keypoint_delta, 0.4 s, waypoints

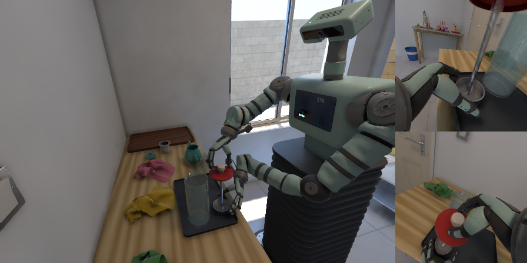R 63 379 547, 8 91 -41, -97 -2 -23, 44, tips 13 11 105, 18 67 105, 4 67 105. L 79 558 553, -77 58 -28, -34 0 94, 81, tips 13 10 103, 17 -89 104, 3 -90 106. Base. Camera 592, -2 39 92, 100 6 0

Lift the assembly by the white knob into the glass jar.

R507488456475521602502522564t500500500i500500500m500500500 L536476483500501502499500501t499500500i500500500m500500500 B500500500
